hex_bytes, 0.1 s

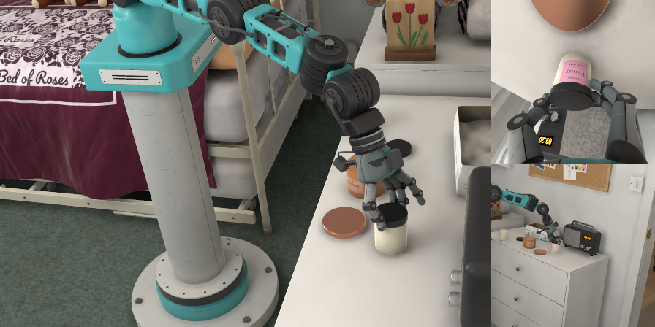R 151 756 890, 22 89 -40, 67 16 72, 51, tips 0 -36 121, 19 28 122, 0 29 123, -19 65 122. Camera 825, -8 56 82, 99 14 0

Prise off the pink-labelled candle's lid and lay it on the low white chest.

8037FC8078177FF7F5A8F800800800800800800800800800800800800
